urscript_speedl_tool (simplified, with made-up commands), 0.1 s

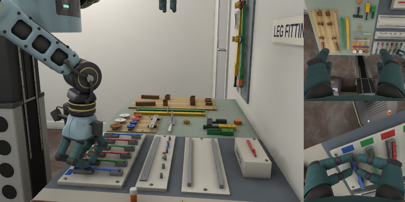R -168 303 631, -7 100 5, 46 -1 89, 7, tips 19 -12 109, 19 12 109, -19 12 109, -19 -12 109. L 59 -93 1083, 0 100 0, -13 0 -99, 112, tips 19 66 131, 19 -66 131, -19 -66 131, -19 66 131. Base. Camera 316, 0 23 97, 100 1 0

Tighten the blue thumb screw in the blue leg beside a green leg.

right: speedl(in_tool([-0.007, -0.040, 0.004, 0.15, 0.00, -2.20]), a=5)
right: rq_move(239)
right: set_thumb([0.000, 0.000, 0.000])
right: set_index([0.000, 0.000, 0.000])
right: set_middle([0.000, 0.000, 0.000])
right: set_ring([0.000, 0.000, 0.000])
left: speedl(in_tool([0.000, 0.000, 0.000, 0.00, 0.00, 0.00]), a=5)
left: rq_move(0)
left: set_thumb([0.000, 0.000, 0.000])
left: set_index([0.000, 0.000, 0.000])
left: set_middle([0.000, 0.000, 0.000])
left: set_ring([0.000, 0.000, 0.000])
set_base([0.000, 0.000, 0.00])
